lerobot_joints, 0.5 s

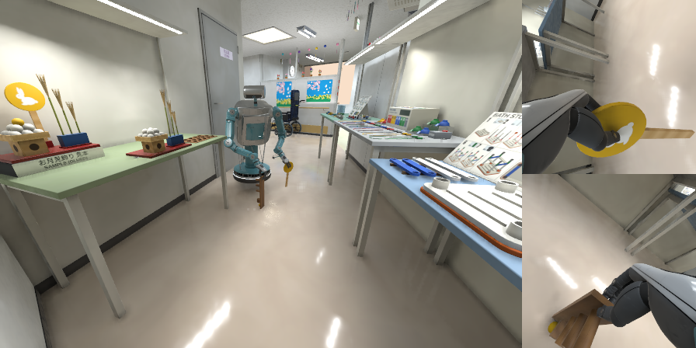R joints 48 16 -61 75 18 -43 15, 539 -44 334, -5 -8 -100, 76 64 -9, 6, tips 14 32 124, 22 53 125, 4 55 125. L joints 1 27 -31 105 -40 -68 55, 372 312 346, -9 46 -88, -99 -16 2, 3, tips 14 -35 124, 19 -53 126, 3 -54 125. Torso joints 20. Base. Camera 2139 -582 1036, -88 29 -37, 32 95 -1
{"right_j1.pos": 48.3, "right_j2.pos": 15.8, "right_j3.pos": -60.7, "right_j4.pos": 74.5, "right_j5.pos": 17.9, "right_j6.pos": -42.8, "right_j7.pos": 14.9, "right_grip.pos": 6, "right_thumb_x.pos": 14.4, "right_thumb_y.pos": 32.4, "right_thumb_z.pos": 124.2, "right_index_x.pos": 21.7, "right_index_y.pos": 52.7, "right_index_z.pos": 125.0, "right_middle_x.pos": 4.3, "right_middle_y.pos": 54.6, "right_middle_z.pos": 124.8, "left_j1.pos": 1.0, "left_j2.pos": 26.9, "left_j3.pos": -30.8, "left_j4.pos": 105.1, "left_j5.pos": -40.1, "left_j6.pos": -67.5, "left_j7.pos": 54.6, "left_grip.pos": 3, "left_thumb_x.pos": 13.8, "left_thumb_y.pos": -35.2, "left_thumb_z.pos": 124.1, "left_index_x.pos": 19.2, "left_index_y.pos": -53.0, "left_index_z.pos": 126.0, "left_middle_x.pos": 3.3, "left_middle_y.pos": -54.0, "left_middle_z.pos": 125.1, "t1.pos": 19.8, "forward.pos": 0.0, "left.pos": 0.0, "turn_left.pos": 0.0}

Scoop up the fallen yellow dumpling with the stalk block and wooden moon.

{"right_j1.pos": 48.3, "right_j2.pos": 15.8, "right_j3.pos": -60.7, "right_j4.pos": 74.8, "right_j5.pos": 17.8, "right_j6.pos": -43.1, "right_j7.pos": 15.0, "right_grip.pos": 0, "right_thumb_x.pos": 20.9, "right_thumb_y.pos": 63.4, "right_thumb_z.pos": 111.1, "right_index_x.pos": 18.6, "right_index_y.pos": 30.6, "right_index_z.pos": 112.9, "right_middle_x.pos": 4.6, "right_middle_y.pos": 47.7, "right_middle_z.pos": 121.3, "left_j1.pos": 0.9, "left_j2.pos": 26.9, "left_j3.pos": -30.8, "left_j4.pos": 105.1, "left_j5.pos": -40.1, "left_j6.pos": -67.6, "left_j7.pos": 54.6, "left_grip.pos": 0, "left_thumb_x.pos": 15.9, "left_thumb_y.pos": -58.2, "left_thumb_z.pos": 115.1, "left_index_x.pos": 19.6, "left_index_y.pos": -35.5, "left_index_z.pos": 118.2, "left_middle_x.pos": 4.2, "left_middle_y.pos": -46.1, "left_middle_z.pos": 121.3, "t1.pos": 19.9, "forward.pos": -25.5, "left.pos": -23.1, "turn_left.pos": 0.0}
